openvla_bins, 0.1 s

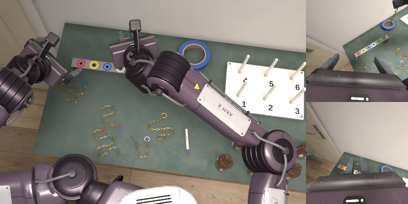R -68 -175 1004, -24 -55 80, 96 -26 11, 17. L -247 -122 1034, 21 -30 93, 73 68 6, 110. Camera 1241, 1 -34 -94

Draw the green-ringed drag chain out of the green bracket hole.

125 136 136 126 129 127 34 128 128 128 128 128 128 255
